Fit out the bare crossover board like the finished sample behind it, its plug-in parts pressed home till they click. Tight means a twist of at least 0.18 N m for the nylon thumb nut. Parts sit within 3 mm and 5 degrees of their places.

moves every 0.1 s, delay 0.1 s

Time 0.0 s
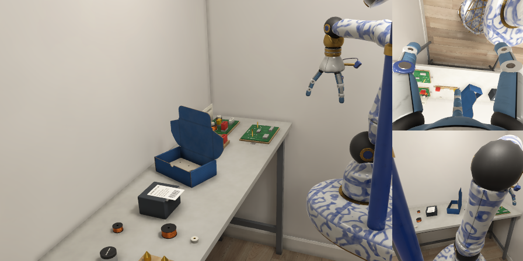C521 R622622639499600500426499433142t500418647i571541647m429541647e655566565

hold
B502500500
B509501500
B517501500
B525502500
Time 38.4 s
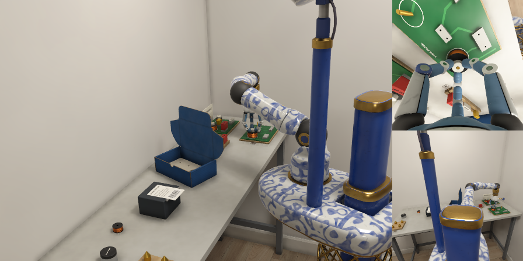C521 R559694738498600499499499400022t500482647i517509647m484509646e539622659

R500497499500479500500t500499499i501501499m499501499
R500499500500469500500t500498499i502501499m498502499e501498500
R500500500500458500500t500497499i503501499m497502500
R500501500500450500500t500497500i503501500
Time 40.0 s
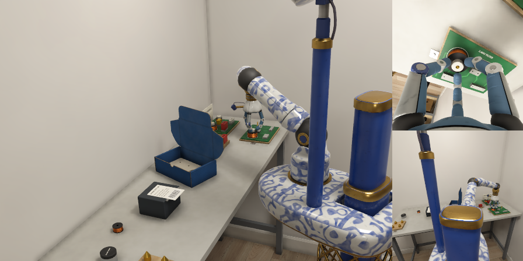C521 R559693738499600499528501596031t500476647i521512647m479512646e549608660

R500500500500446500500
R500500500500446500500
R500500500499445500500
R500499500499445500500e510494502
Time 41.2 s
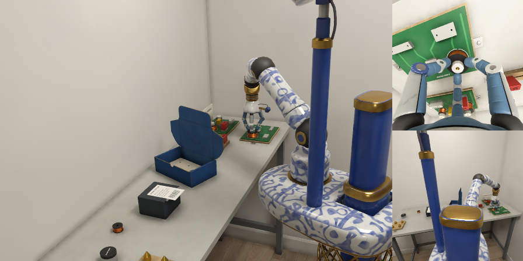C521 R559693737499600500407499463032t500476647i521512647m479512646e561600662

hold
R500500500500500500500
hold
Rt500503500i497499500m502499500
Rt500506500i495498500m504498500
R499500500500501500500
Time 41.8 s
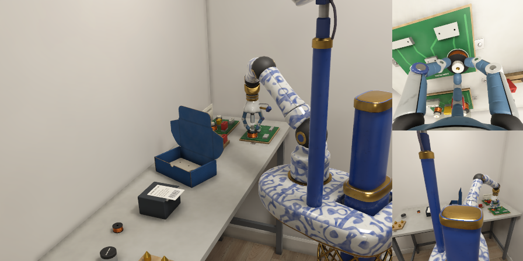C521 R559693737499600500407499463028t500479647i519511647m481511646e561600662

Rt500506500i495497500m504498500
R499500500500502500500i495497500m504498500
R500500500500505500500t500502499i498499499m501499499
R500501500500510500500t500507496i492495495m508495496
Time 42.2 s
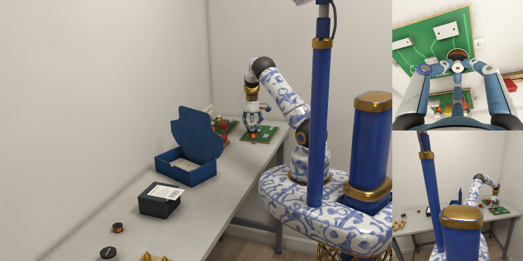C521 R559693738499600500406499466022t500482648i516509648m483510647e561600662

R500501500500520500500t500513493i485491490m515491491
R500500500500531500500t500512494i486493492m513492493
R500499500500542500500t500511495
R500499500500551500500t500511495i486494493m512491493e487508497
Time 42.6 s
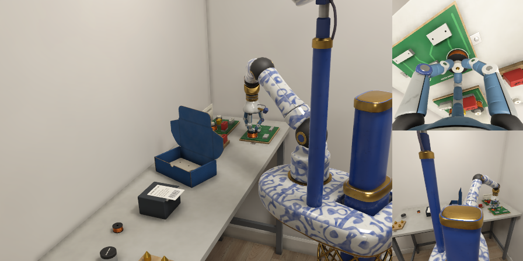C521 R559693738499600500400499502020t500483646i516508646m484510646e558601661

R500499500500554500500t500513494i484493491m514489492
R500499500500555500500t500514493i482491490m516488490
R500499501500555500500t500515493i481491489m517488490
R500498501501555500500e488508497
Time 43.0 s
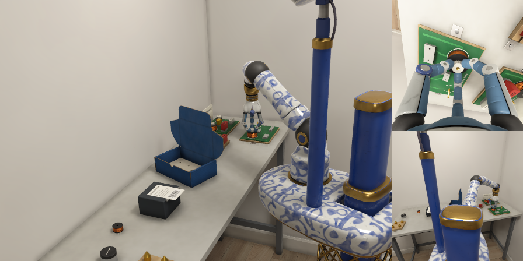C521 R559694737499600499442500581019t500483646i516508646m485510646e553605661

R500498500501555500500m516488490
R500498500500555500500
R501498500500555500500
R501498501501555500500e489510498
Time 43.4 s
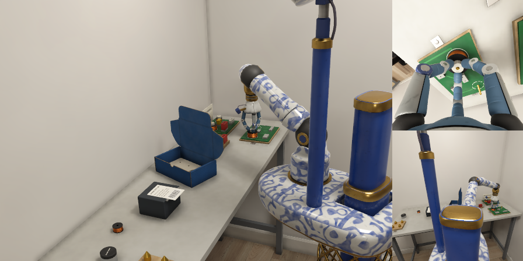C521 R559694738499600499522501598019t500483646i515508646m485510646e549608660

R501498500501555500500
R501498500500555500500
R501498500500554500500i481492489m516487490
R501498500501555500500e491510498
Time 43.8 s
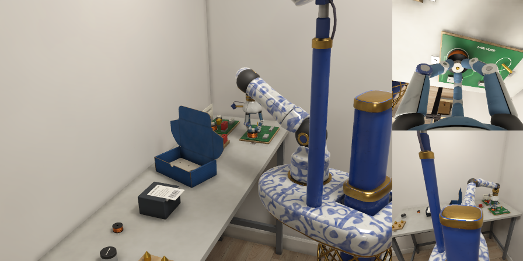C521 R559694738498600499587502549019t500483647i515508646m484509646e545612659

R501498499501555500500
R500498499500555500500
R500497499500555500500
R500497499500555500500e493510499
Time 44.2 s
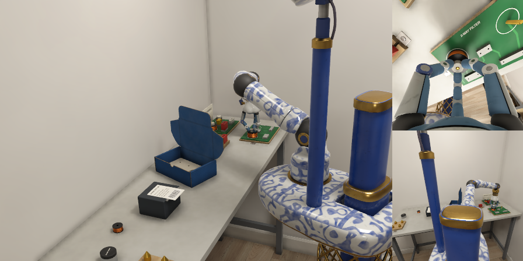C521 R559694738498600499595501468019t500483647i515508646m484509646e542616659

R500497499500555500500
R500497499500554500500
R500497499501554500500
R499497499501553500500e494509498
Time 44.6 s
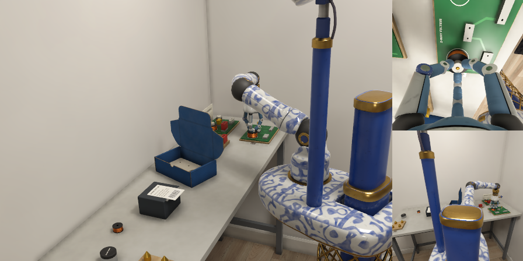C521 R559694738498600499549500413019t500483647i515508646m484509646e540620659

R499497499500542500500
R499497499500528500500t500515492i481493490
R499497499500514500500
hold
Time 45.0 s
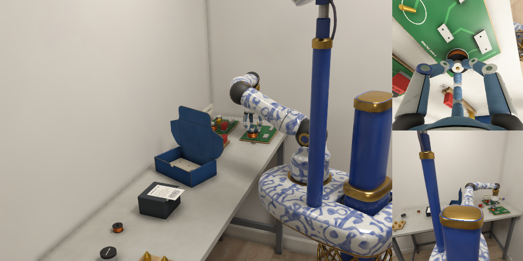C521 R559694738499600500495500400019t500483646i515509646m484509646e538623658

hold
Rt500512495i485494493m512490493
R499497499500498500500t500504498i495498498m504496498
R499497499500493500500t500499500i501500500m499500500
